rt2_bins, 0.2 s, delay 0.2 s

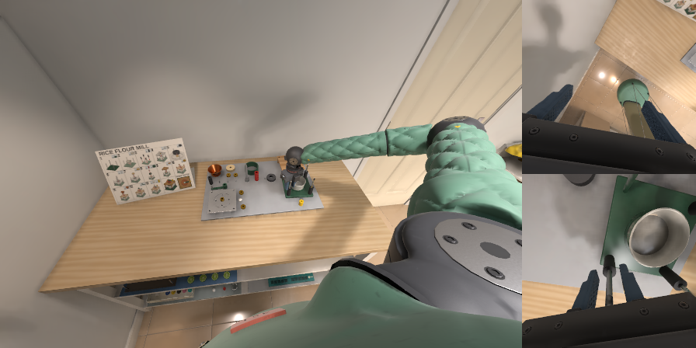R 622 -451 99, 0 0 -100, 5 -100 0, 34. L 589 556 633, 0 0 -100, 0 -100 0, 110. Base. Head -26 45. Camera 135 -36 811, 63 -31 -71, -44 -90 0

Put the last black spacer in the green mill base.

0 129 129 152 128 128 128 177 128 128 128 128 128 128 0 128 128 128 128 128
